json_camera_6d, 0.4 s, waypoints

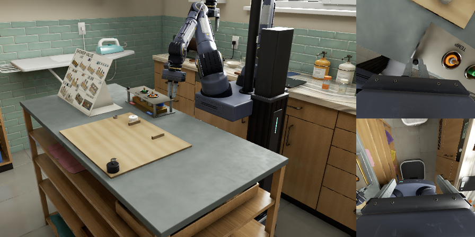R 187 -530 1798, -1 92 38, 76 -24 60, 110. L -33 -118 1500, -12 97 22, -86 -21 47, 15. Base. Camera 563, 1 -92 -38
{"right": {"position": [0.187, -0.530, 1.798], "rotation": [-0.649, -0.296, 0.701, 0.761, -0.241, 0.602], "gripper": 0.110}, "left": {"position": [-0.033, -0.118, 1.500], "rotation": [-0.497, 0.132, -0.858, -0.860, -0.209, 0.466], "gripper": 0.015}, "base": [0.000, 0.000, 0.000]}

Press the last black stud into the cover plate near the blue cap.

{"right": {"position": [0.186, -0.530, 1.798], "rotation": [-0.649, -0.296, 0.701, 0.761, -0.241, 0.602], "gripper": 0.110}, "left": {"position": [-0.033, -0.109, 1.503], "rotation": [-0.496, 0.132, -0.858, -0.860, -0.210, 0.465], "gripper": 0.008}, "base": [0.000, 0.000, 0.000]}
